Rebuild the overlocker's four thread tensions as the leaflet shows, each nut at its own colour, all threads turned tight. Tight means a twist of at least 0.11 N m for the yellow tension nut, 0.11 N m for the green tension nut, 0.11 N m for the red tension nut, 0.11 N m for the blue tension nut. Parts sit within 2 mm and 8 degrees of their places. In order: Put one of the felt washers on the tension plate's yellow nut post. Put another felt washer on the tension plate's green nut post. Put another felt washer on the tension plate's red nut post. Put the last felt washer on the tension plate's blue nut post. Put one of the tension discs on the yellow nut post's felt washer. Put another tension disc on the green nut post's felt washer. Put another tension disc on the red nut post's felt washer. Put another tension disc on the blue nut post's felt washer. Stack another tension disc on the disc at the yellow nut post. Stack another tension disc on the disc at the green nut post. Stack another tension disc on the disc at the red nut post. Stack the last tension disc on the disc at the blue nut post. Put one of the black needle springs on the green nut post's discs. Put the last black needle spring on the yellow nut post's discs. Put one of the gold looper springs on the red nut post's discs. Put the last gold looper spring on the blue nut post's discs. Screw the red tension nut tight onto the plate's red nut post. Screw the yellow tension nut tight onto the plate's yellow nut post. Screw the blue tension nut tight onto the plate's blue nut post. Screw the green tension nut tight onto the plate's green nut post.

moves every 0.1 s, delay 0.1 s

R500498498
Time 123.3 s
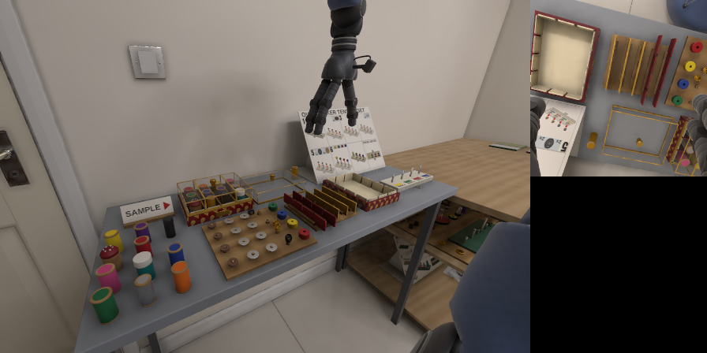C522 R548525408500600500421500438153t500408677i515590678m485590678e605445312 E462522

R500497498
R500495499e501498503
R500491499e502494503
R499487498e502489503
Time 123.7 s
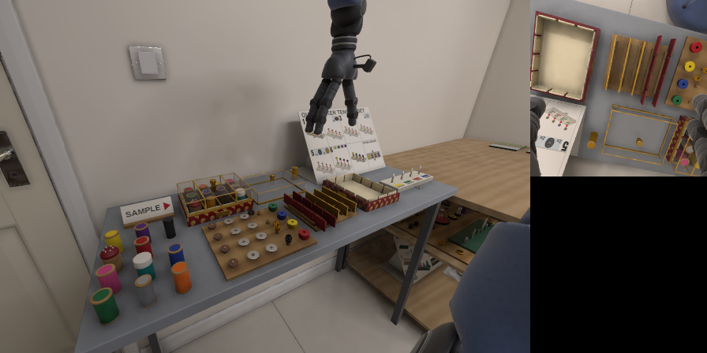C522 R549525408500600499421500438153t500408677i515590678m485590678e604445312 E462522

R499483498e502486503
R500479498e502483503
R500476499e500480502
R500473498e498478501
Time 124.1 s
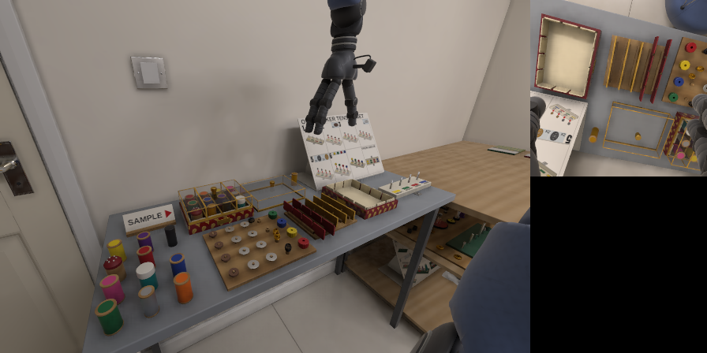C522 R548524408500600500421500438153t500408677i515590678m485590678e604445312 E462522

R500472498e498478501
R500474498e499479502
R500477499e500480503
R499478499e501480503
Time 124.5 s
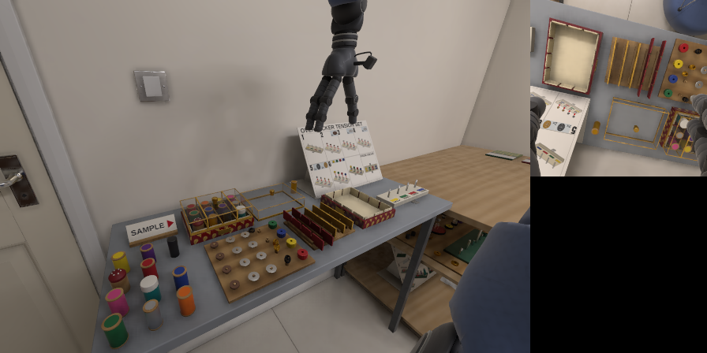C522 R549523408500600499421500438153t500408677i515590678m485590678e603444311 E462522

R499477499e501479503
R500477498e501480503
R500477498e502481503
R500477498e501481503
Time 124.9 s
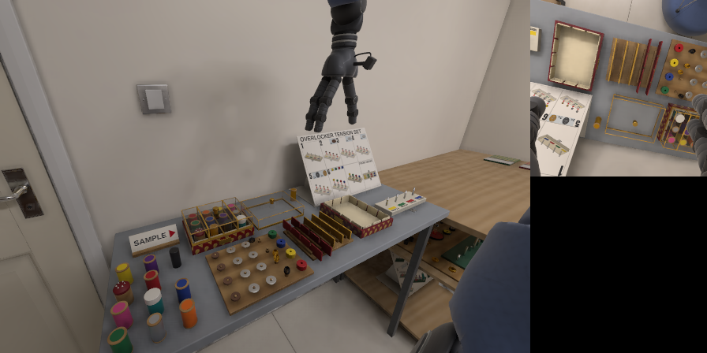C522 R548523408500600499421500438153t500408677i515590678m485590678e603445311 E462522

R500477498e501480502
R500477498e500480502
R499479498e502481503
R499478499e501480503
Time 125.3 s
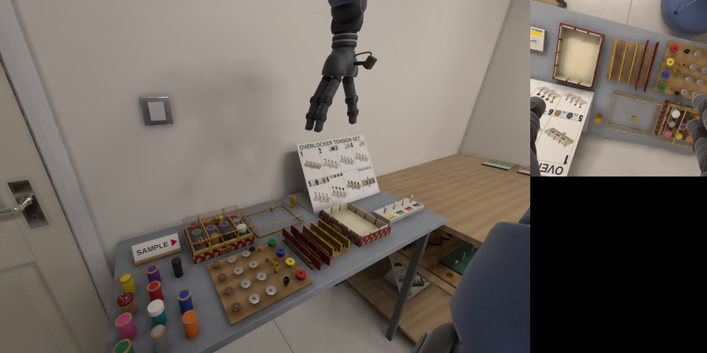C522 R548523407500600499421500438153t500408677i515590678m485590678e603444311 E462522

R500475499e500479503
R500476498e501480503
R500478498e502481503
R500477498e501480503
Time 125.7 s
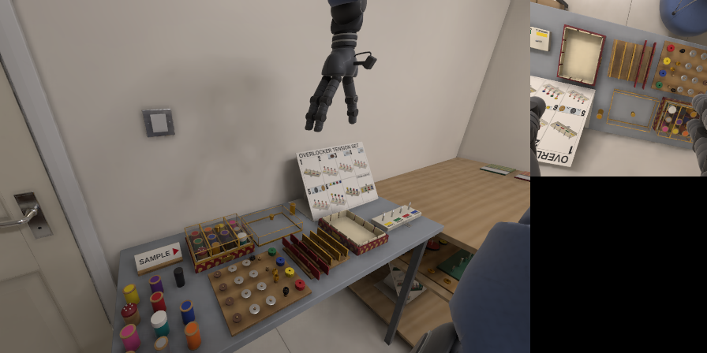C522 R548523408500600499421500438153t500408677i515590678m485590678e603444311 E462522

R500477498e501480503
R499476498e501480503
R499478498e502481503
R500478498e501480503
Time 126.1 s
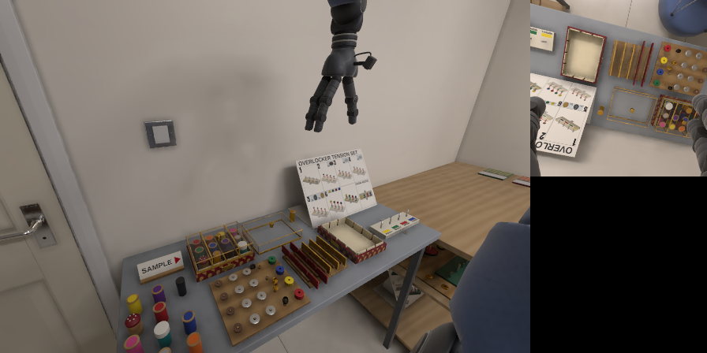C522 R548523407500600500421500438153t500408677i515590678m485590678e603445311 E462522

R500478498e501480503
R500475498e500479503
R500476498e501480503
R500477498e501481503
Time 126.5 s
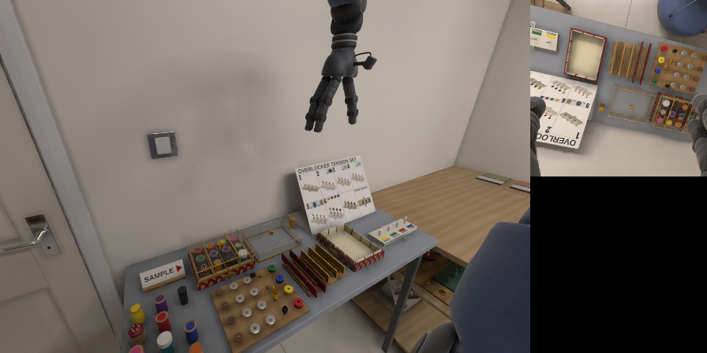C522 R548523407500600499421500438153t500408677i515590678m485590678e603444311 E462522

R499478498e501481503
R499477498e501480503
R500477498e501479503
R500477498e501480503
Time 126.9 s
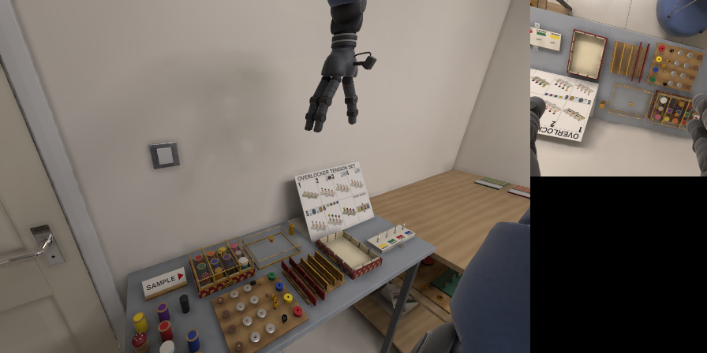C522 R548523407500600499421500438153t500408677i515590678m485590678e603445311 E462522

R500479498e502481504
R500482498e504483505
R500486498e505486505
R499490498e503492504
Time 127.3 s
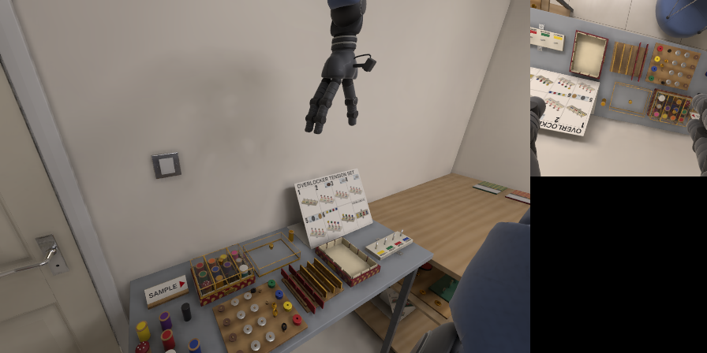C522 R548525407500600499421500439153t500408677i515590678m485590678e604445311 E462522

R499493498e501497503
R500496498
hold
R500498498
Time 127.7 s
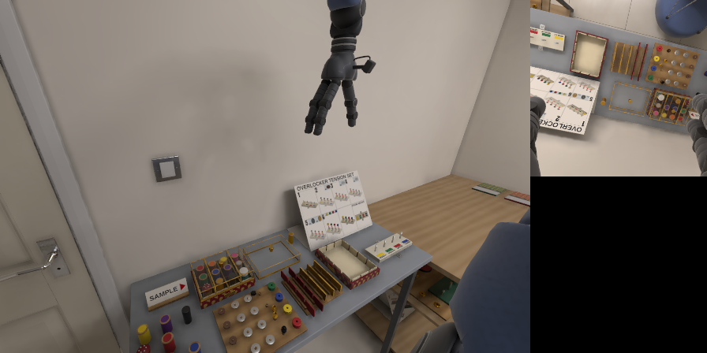C522 R548525407500600499421500438153t500408677i515590678m485590678e605445311 E462522

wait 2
B500498497
B499492487
B497484475
B495476463
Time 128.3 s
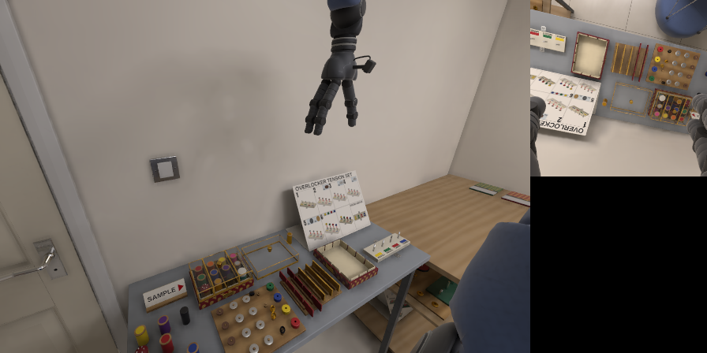C522 R549525407501600500421500438153t500408677i515590678m485590678e608445311 E462522

B493468452
B491462442
B490459435
B490456430
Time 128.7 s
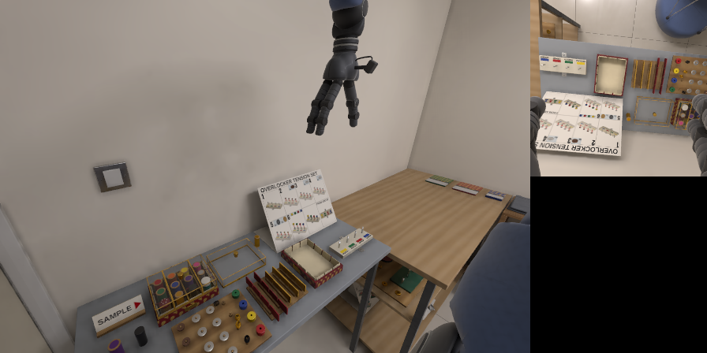C522 R549525407500600499421500439153t500408677i515590678m485590678e610446309 E462522

B490455429
B489455430
B489458434
B491461439
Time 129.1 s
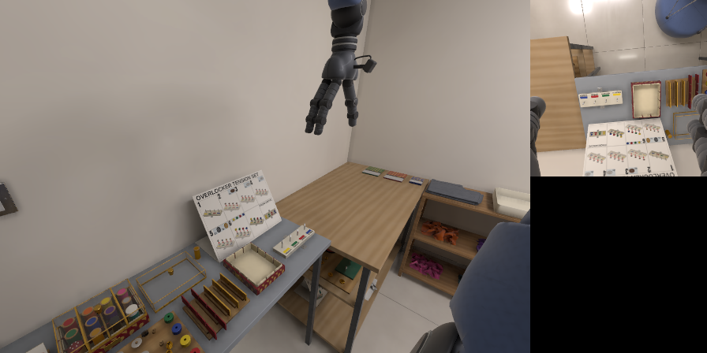C522 R548525407500600499421500438153t500408677i515590678m485590678e609445309 E462522

B493467448
B494473458
B496481470
B498489482
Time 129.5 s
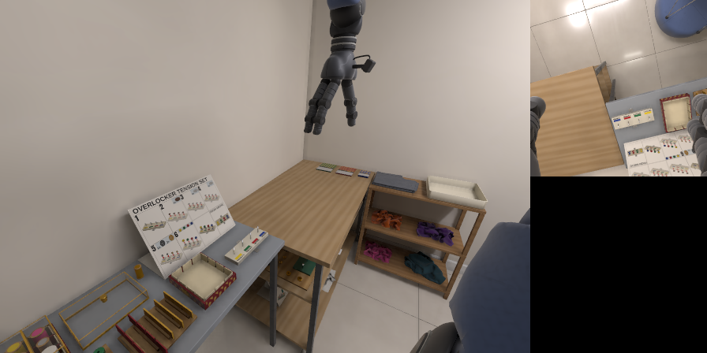C522 R547525407500600499421500438153t500408677i515590678m485590678e605445311 E462522

hold
hold
hold
hold
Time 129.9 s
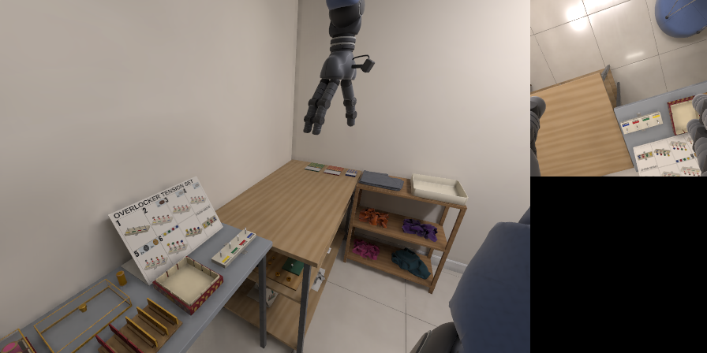C522 R548525407500600499421500438153t500408677i515590678m485590678e604445312 E462522

hold
hold
hold
hold
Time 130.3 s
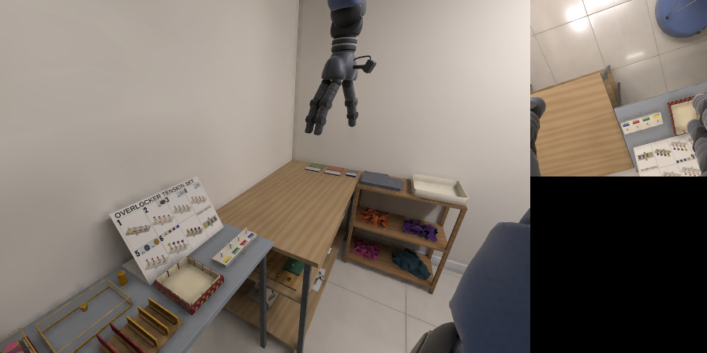C522 R548525407500600499421500439153t500408677i515590678m485590678e604445311 E462522

E501501
E516508
E544521
E578538
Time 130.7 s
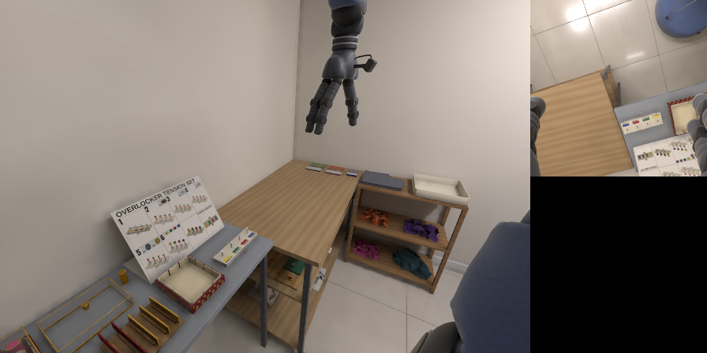C523 R553524406500600499419500441153t500408677i515590678m485590678e607445308 E463523

E607552
E622560
E619558
E598548
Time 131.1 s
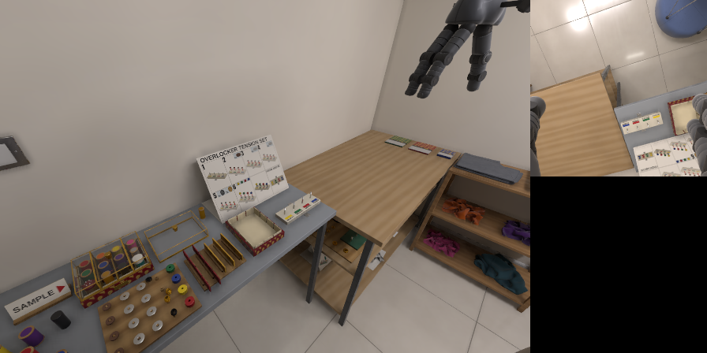C535 R623520368500600499402500480153t500408677i515590678m485590678e631440257 E488535

E563531
hold
hold
hold
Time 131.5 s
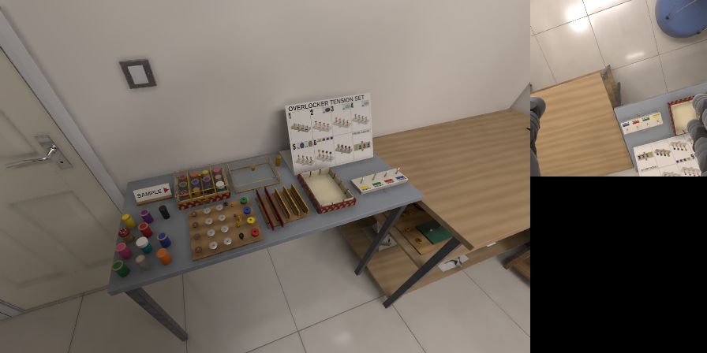C543 R656517330500600499400500507153t500408677i515590678m485590678e634438222 E504543

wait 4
R499499498
hold
R500500498
R500500498
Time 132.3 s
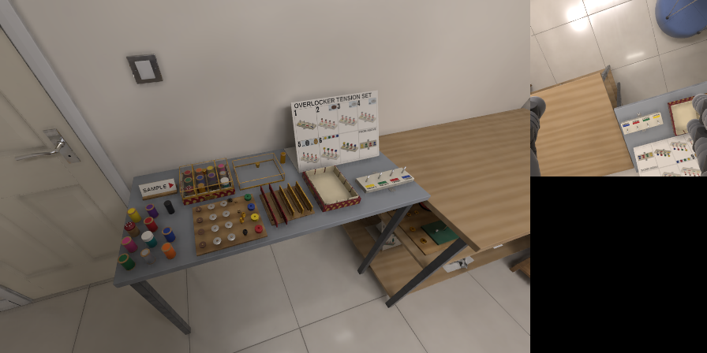C543 R657517329500600499400500508153t500408677i515590678m485590678e634438220 E504543

R500501498501500501500
R501501498
R502502497501500501500
R502503497501500501500
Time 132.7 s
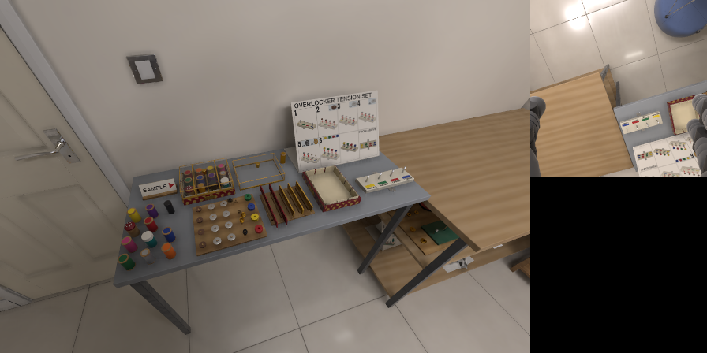C543 R658518329499600500400499508153t500408677i515590678m485590678e636439219 E504543

R502504497502500501500
R502505496502500501500
R503506496502501502500
R503506496
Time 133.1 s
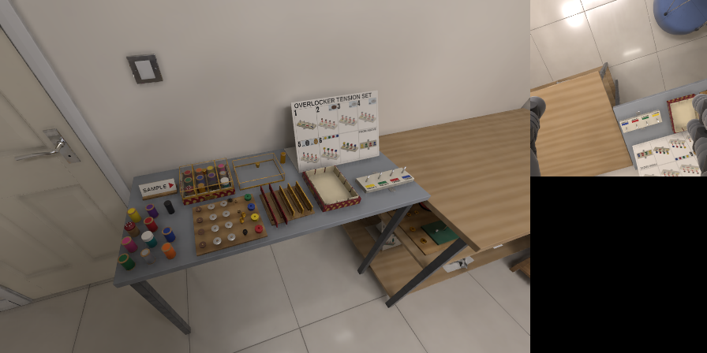C543 R660521328497600502400497508153t500408677i515590678m485590678e640443216 E504543

R503508497501500502500
R503508497502500502500
R503509497502500502500
R503509496503500502500
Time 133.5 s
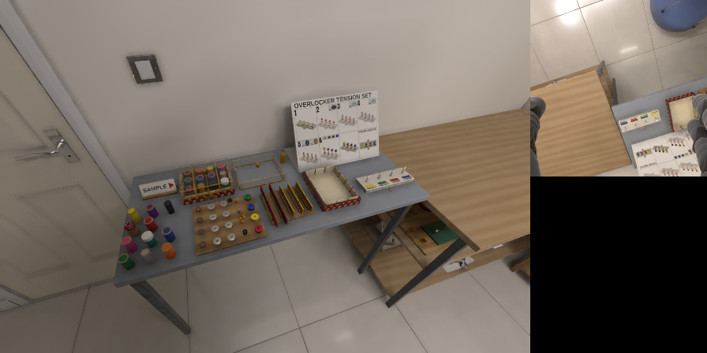C543 R662525327494600505401493508153t500408677i515590678m485590678e645447213 E504543

R503510497503500502500
R503511497503500503500
R502512498503500503500
R502513499503500503500
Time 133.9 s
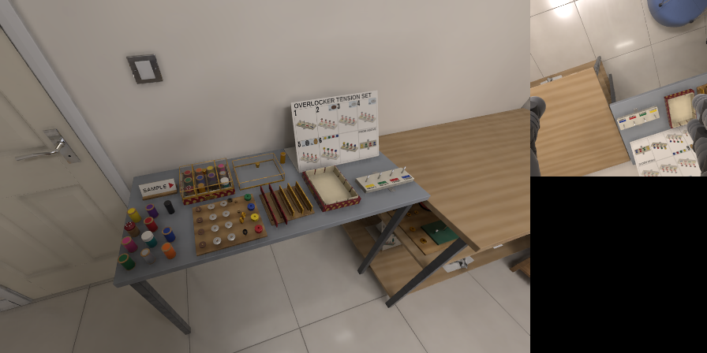C543 R663530327490599509401489508153t500408677i515590678m485590678e652454209 E504543

R502514499503500503500
R501514499503499503500e516519492
R500515500503499504500e516520492
R499515501504500504500
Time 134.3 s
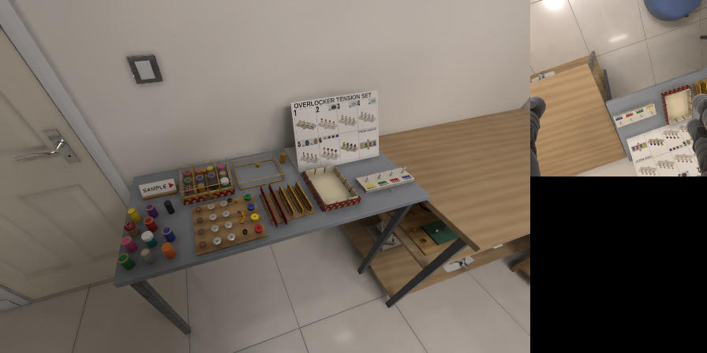C543 R664536327485598513401484506153t500408677i515590678m485590678e658461206 E504543

R498516502504500504500
R497517503504499504500
R496517504504499504500
R494517505504499504500
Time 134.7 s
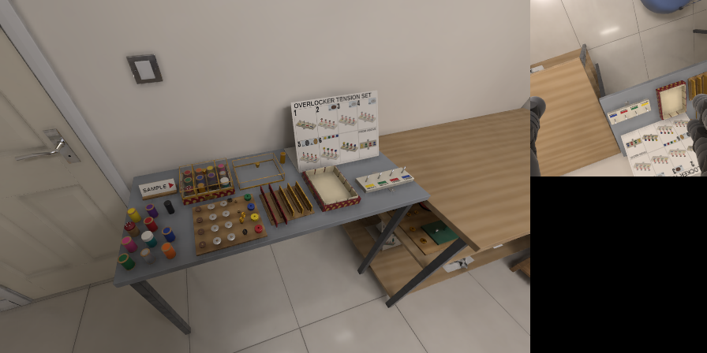C543 R664544329479596518403478505153t500408677i515590678m485590678e666472203 E504543

R493517506504499504500
R491518507505499505500
R490517508505499505500
R488517509505498505500
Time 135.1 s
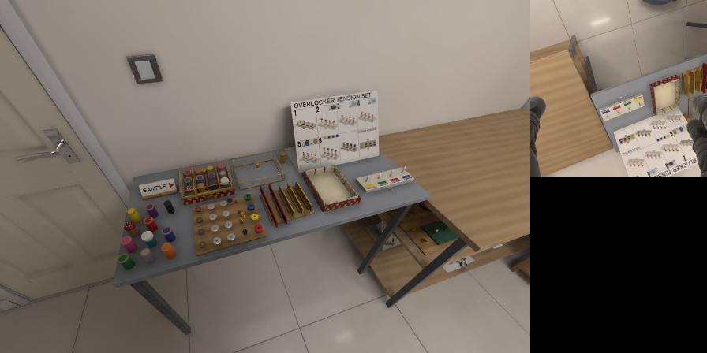C543 R661552332472593523404471502153t500408677i515590678m485590678e674485201 E504543

R487516511505498505500
R484517512505498505500
R483517512505498506500
R481516513505499506500e518540505
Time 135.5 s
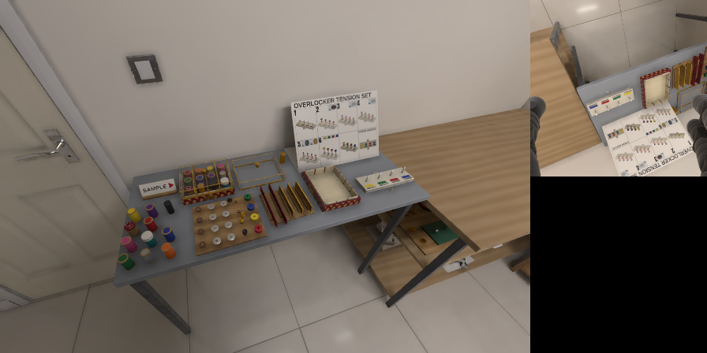C543 R655560337465589528407464497153t500408677i515590678m485590678e681498202 E504543

R480515514505499506500e517540507
R479515515504498506500e516539509
R478514515504498507500e514538511
R476514516503499508500e514540511
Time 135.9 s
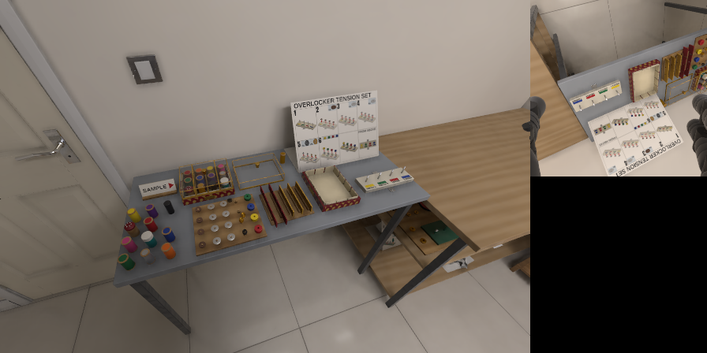C543 R647567344456584533410456492153t500408677i515590678m485590678e688514206 E504543

R475514516503499508500e512539514
R474515516502499508500e511538515
R473515516502499508500e509538517
R471515517501499508500e508537520
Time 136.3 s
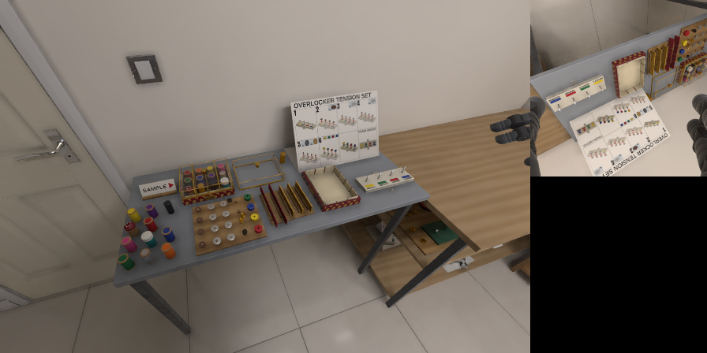C543 R636573351446577535416446490153t500408677i515590678m485590678e692531213 E504543

R470514518500499508500e507533521
R468514518499499508500e506531523
R466513517499498508500e504530525
R463512518499498508500
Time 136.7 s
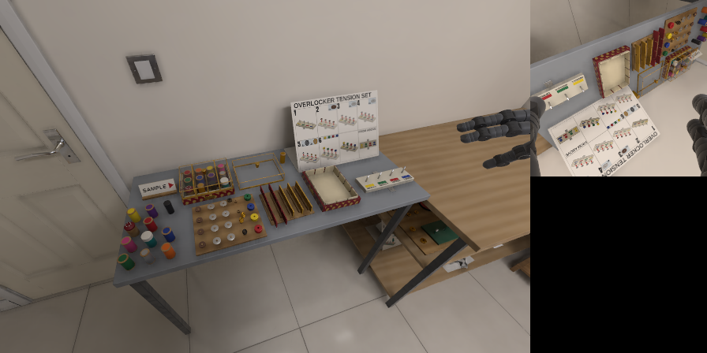C543 R623580358437571533423437489153t500408677i515590678m485590678e695546225 E504543

R462511518498498508500
R459509517498497507500e500526531
R457508517498497507500e499521532
R455505517498497506500e498518534
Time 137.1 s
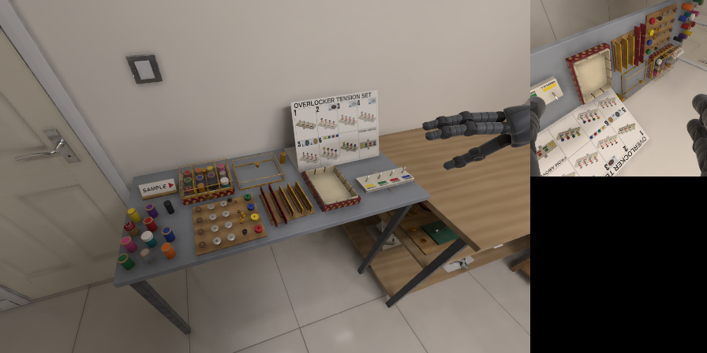C543 R607585366429564528431429488153t500408677i515590678m485590678e695558239 E504543

R453505516497496506500e496517537
R449502516497495505500e493518541
R447500515497495504500e491516542
R448500512497495504500e491512541
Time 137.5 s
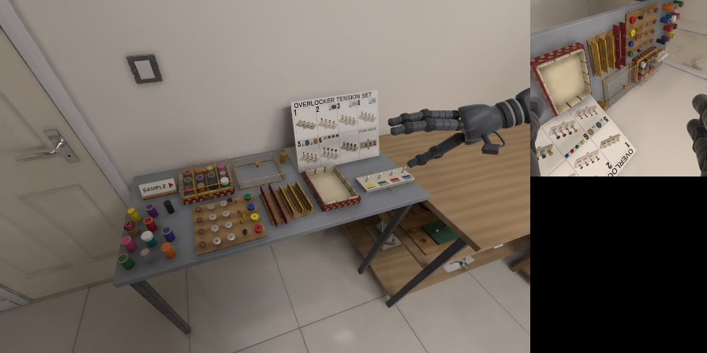C543 R588587373423560521437423487153t500408677i515590678m485590678e692565257 E504543

R447499510498495504500e490510540
R447498509498495503500e488509542
R446496507497494502500e486504543
R446496506497494501500e485501541
